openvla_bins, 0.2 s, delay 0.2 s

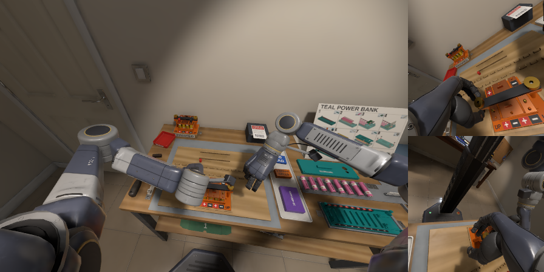R 193 174 505, 0 72 69, -73 47 -49, 31, tips 15 24 125, 24 70 125, 7 69 125, -10 40 66, -21 39 60. L -22 189 547, 0 72 69, 9 69 -72, 29, tips 15 -25 124, 24 -68 125, 6 -69 125, -10 -40 66, -21 -39 59. Base. Camera 1463, 0 -72 -69

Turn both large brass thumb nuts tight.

116 129 131 128 93 95 81 128 128 128 128 128 128 128 128 128 128 128 128 128 128 128 128 128 128 128 128 128 76 128 128 128 128 128 128 128 128 128 128 128 128 128 128 128 128 128 128
